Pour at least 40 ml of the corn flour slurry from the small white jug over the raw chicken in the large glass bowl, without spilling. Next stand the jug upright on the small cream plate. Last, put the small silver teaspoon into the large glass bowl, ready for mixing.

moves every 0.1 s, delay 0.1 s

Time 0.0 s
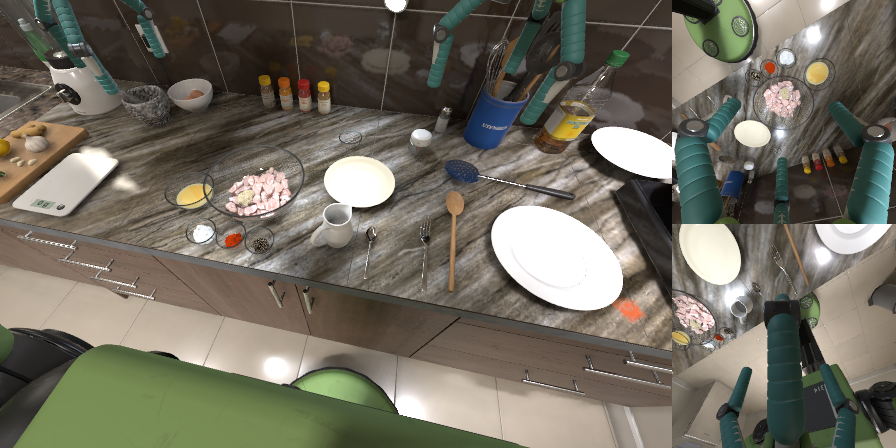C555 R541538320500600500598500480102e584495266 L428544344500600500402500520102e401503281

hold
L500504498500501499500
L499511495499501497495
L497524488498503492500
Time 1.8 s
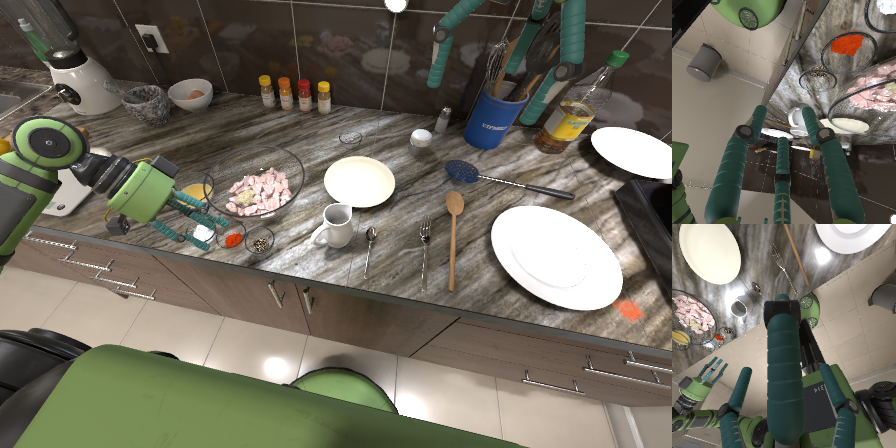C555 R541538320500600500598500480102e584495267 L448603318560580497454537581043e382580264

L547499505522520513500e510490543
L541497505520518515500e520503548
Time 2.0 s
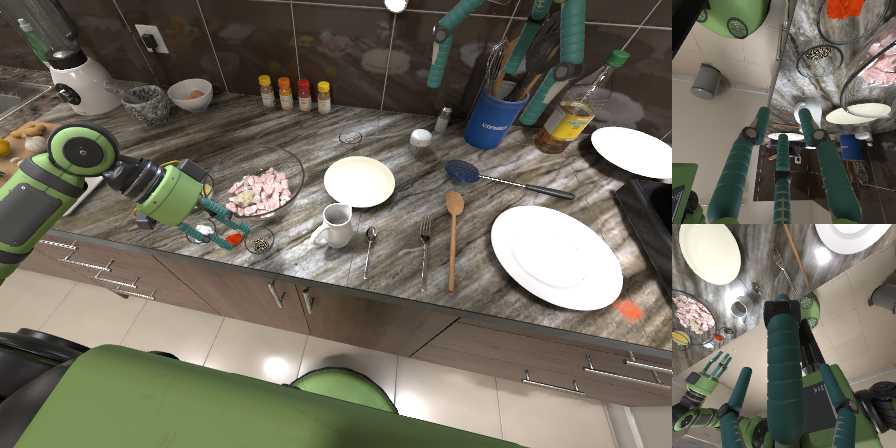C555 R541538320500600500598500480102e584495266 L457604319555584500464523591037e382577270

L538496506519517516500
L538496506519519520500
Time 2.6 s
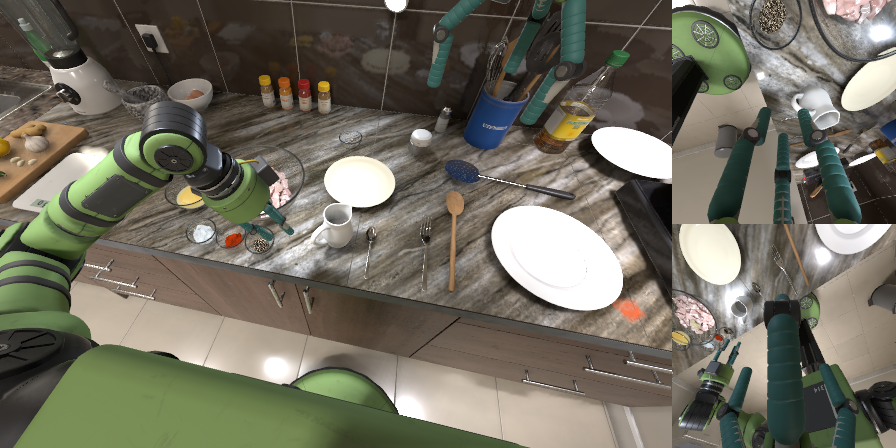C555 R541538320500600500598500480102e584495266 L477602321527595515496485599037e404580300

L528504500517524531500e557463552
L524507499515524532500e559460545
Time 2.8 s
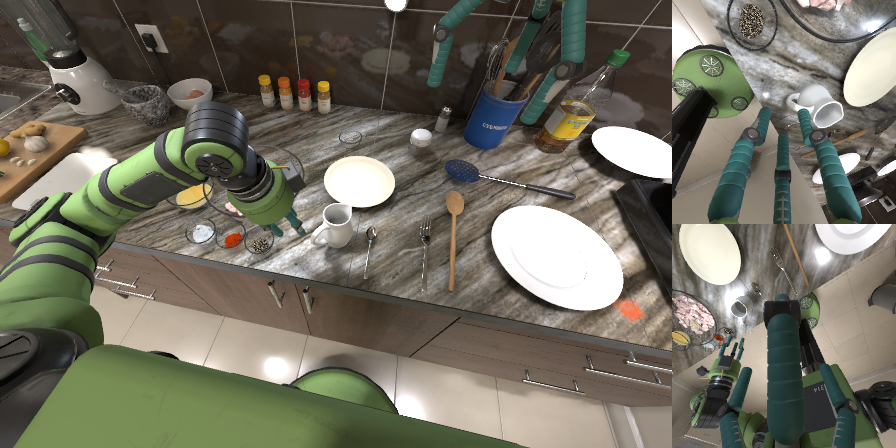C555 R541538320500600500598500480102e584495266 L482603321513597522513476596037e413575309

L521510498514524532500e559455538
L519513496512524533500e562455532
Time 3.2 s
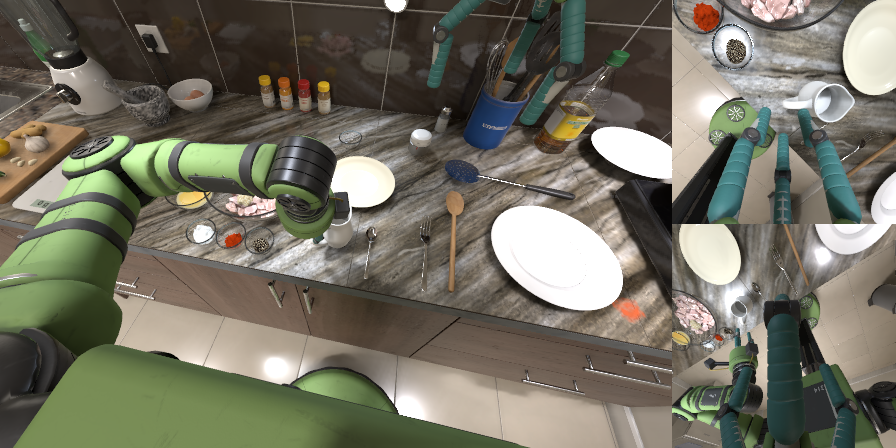C555 R541538320500600500598500480102e584495266 L489606321487592537547473584037e433561320

L511518492508522534500e574458510
L509519492506521532500e571464503
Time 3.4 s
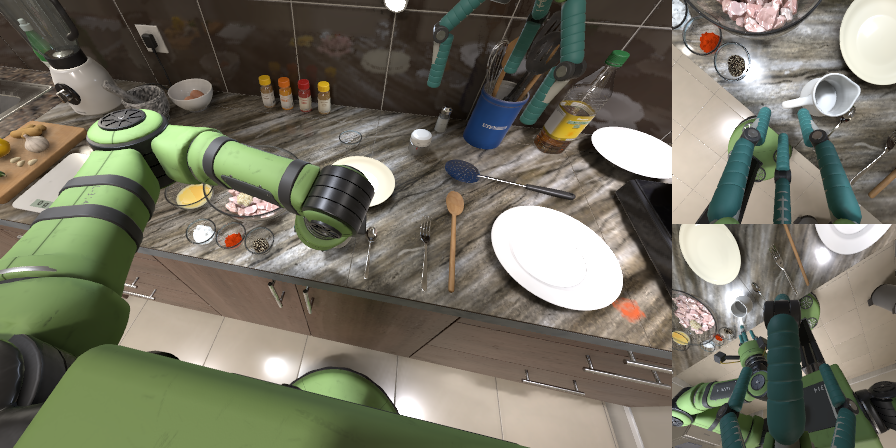C555 R541539320500600500598500480102e584495266 L492609319475586545562479575037e445554322

L507517493505518528500e565471497
L505513495504514521500e551479494
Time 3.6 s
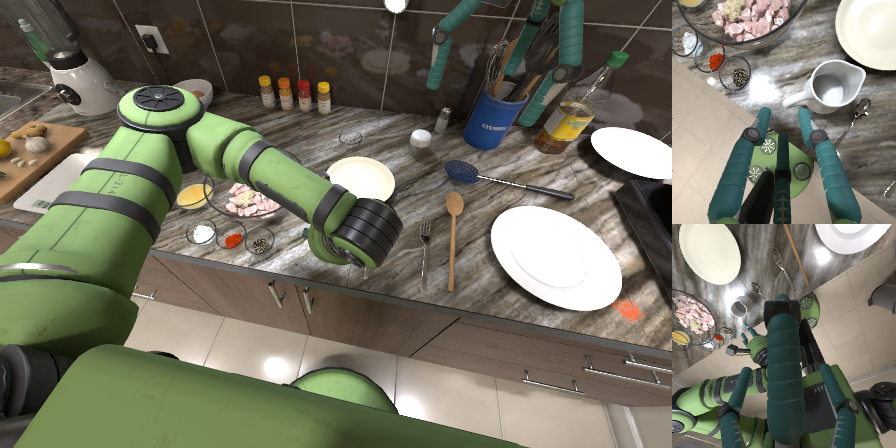C555 R541539320500600500598500480102e584495267 L493612318466579551574489567037e456549322

L503508496503509514500e536485494
L501505498501505508500
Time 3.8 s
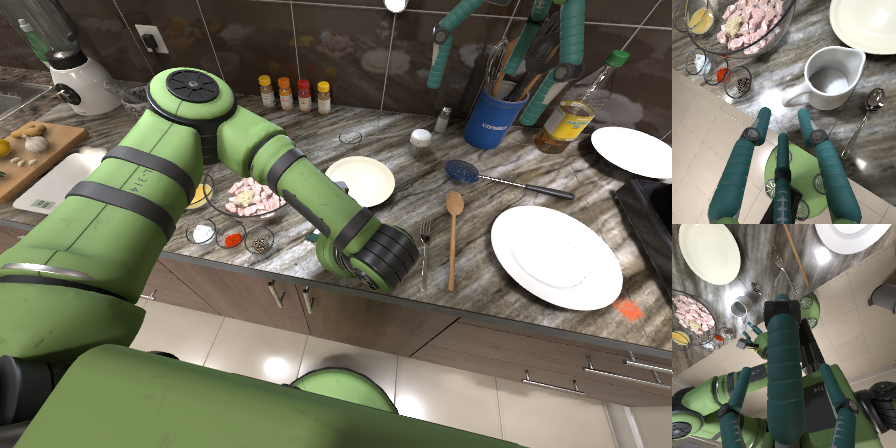C555 R541538320500600500598500480102e584495266 L494614317461573556580497560037e463546321

hold
L500501500
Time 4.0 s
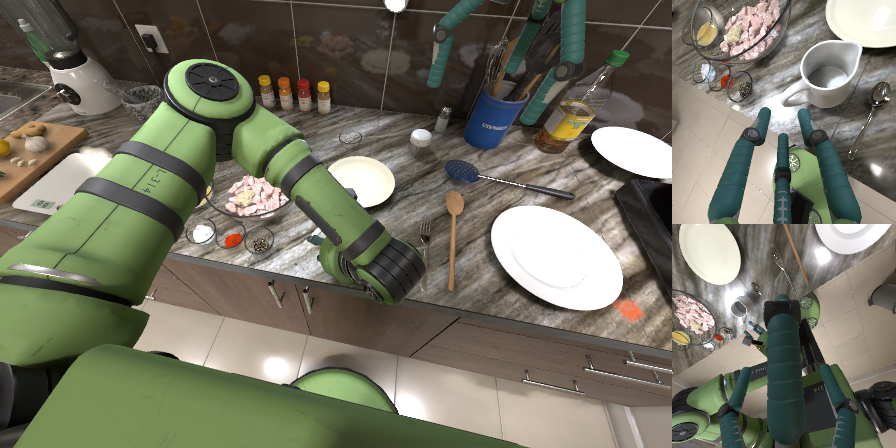C555 R541538320500600500598500480102e584495267 L494615317459571558581500558037e466545321

hold
hold
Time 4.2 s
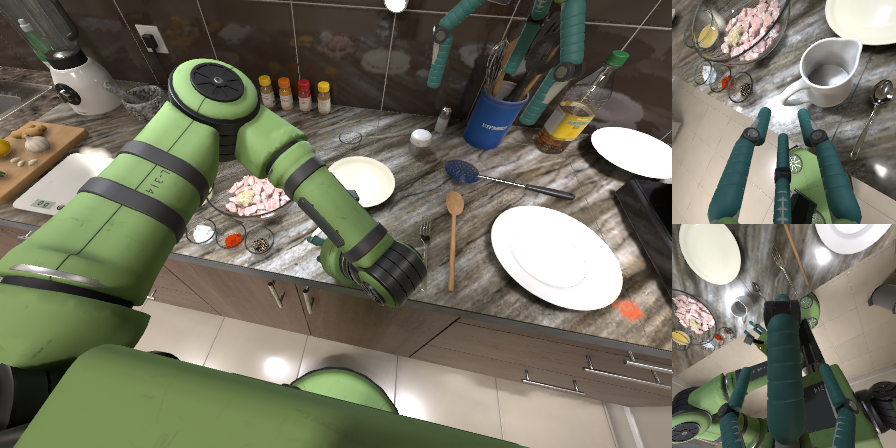C555 R541538320500600500598500480102e584495266 L494615317459571558582500558037e466545321

L499503502e499499500
L497506504e501495499
L493512509500499500500e500492499
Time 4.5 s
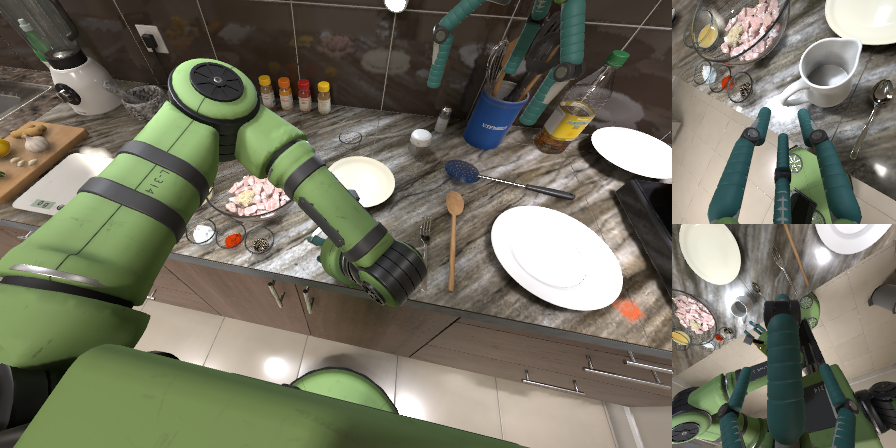C555 R541538320500600500598500480102e584495266 L494615317459571557582500558037e466545321

L490515513e499490499
L487520517e498491499
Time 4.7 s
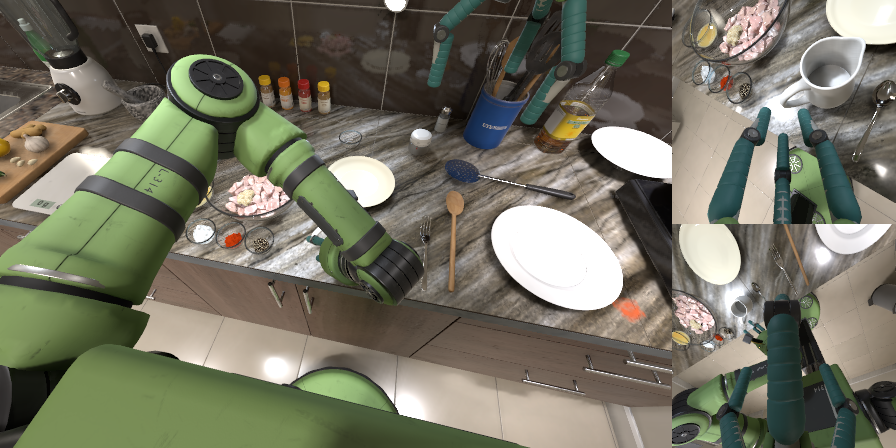C555 R541538320500600500598500480102e584495266 L493617319458571557581500558037e466543320

L485521519500499500500e494493501
L486520519
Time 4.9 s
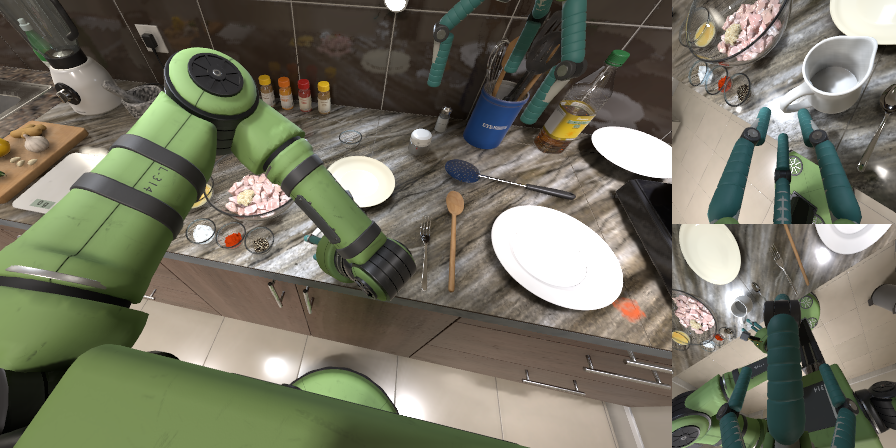C555 R541538320500600500598500480102e584495266 L491620321458571557581500559037e465542320

L487517517
L491512512
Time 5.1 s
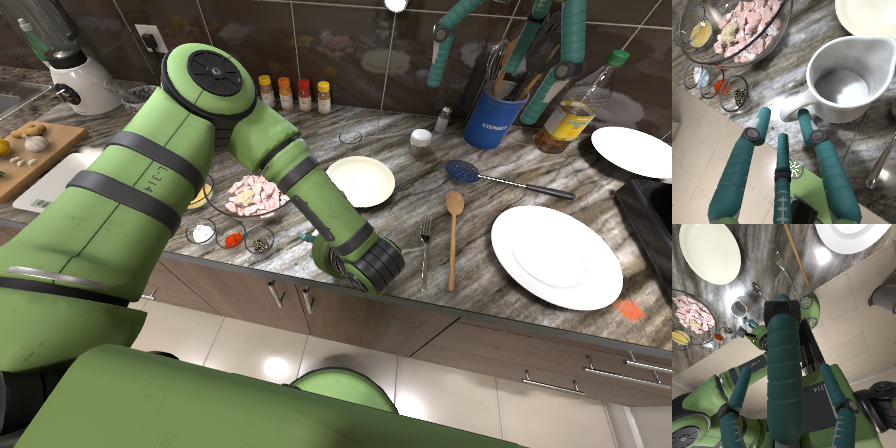C555 R541538320500600500598500480102e584495266 L489624325458570557581500559037e464542321

L494508508
L497504504
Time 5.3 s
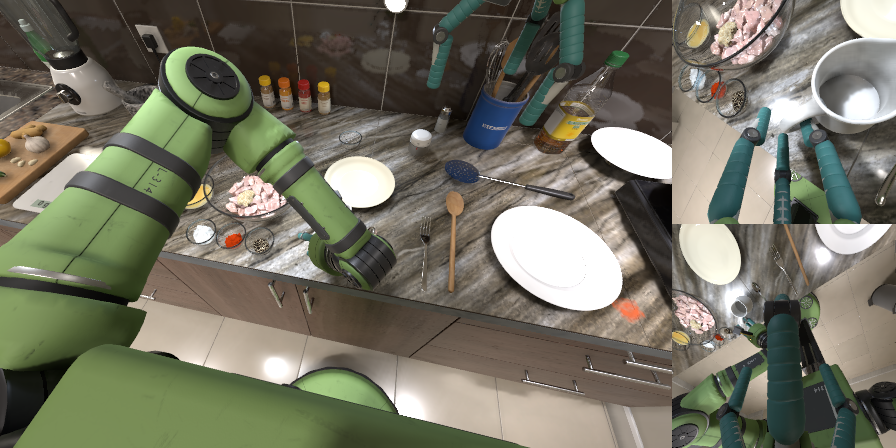C555 R541539320500600500598500480102e584495266 L487626327458571557581500559037e463543321

hold
hold
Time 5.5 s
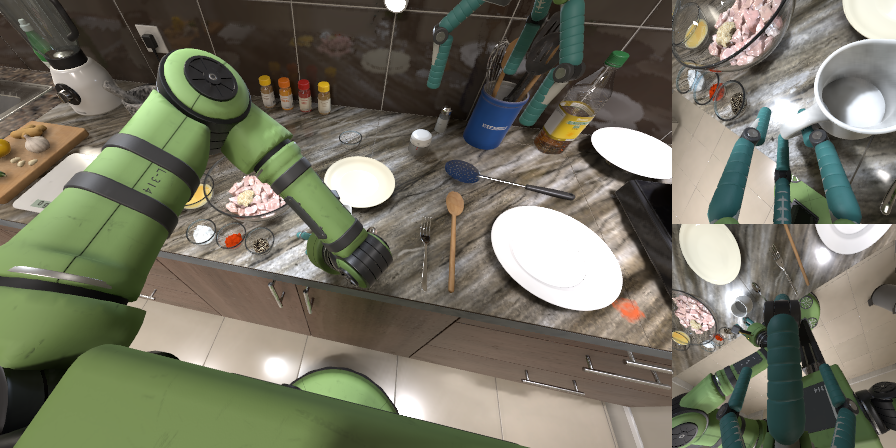C555 R541539320500600500598500480102e584495266 L487627327458571557581501559037e462543321

L500500500500500499487
hold
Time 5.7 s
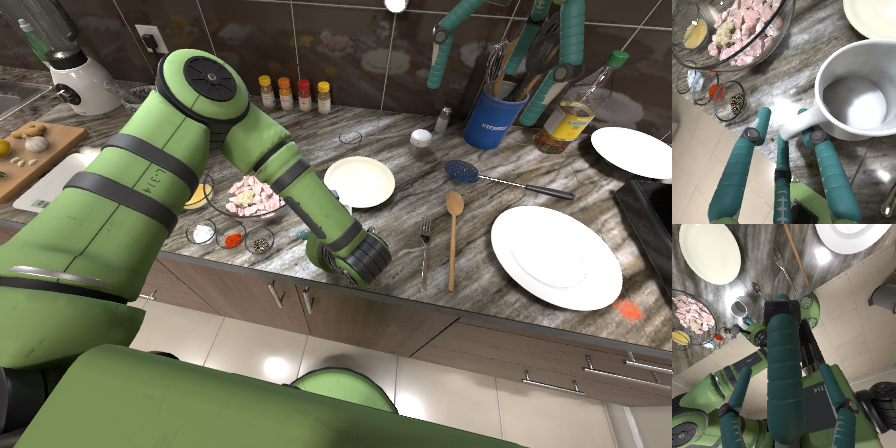C555 R541539320500600500598500480102e584495266 L487627327458571557581501559037e462543321

hold
hold
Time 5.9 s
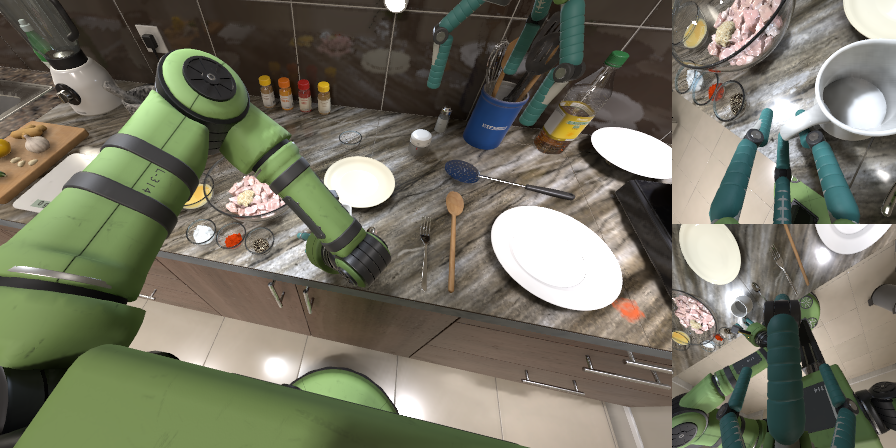C555 R541539320500600500598500480102e584495266 L487627327458571557581500559024e462543321

L500499500500500500476
hold
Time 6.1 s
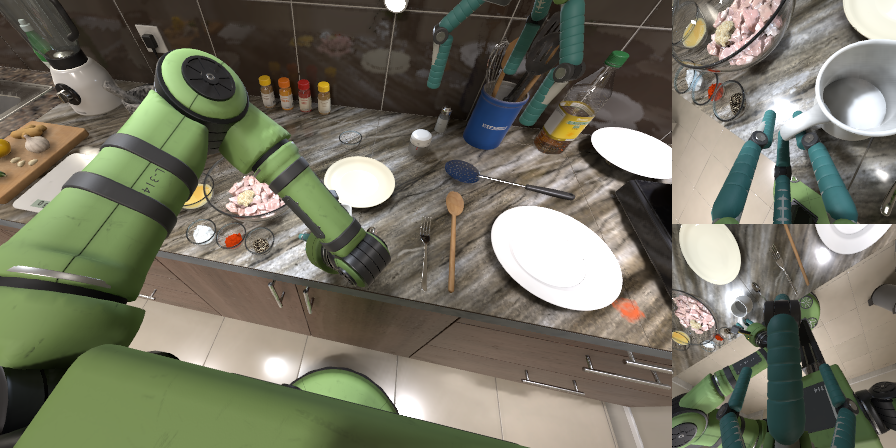C555 R541539320500600500598500480102e584495266 L487627327458571557581500559021e462543321

hold
L500500500
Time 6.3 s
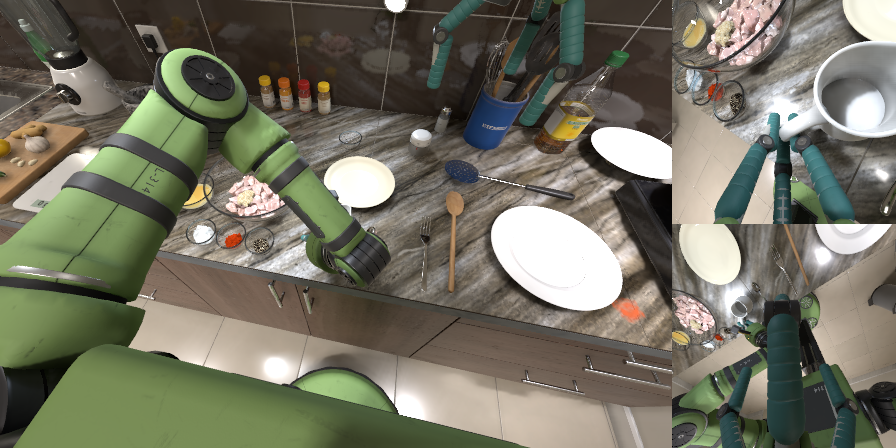C555 R541539320500600500598500480102e584495266 L486627327458571557581500559012e462543321

hold
hold
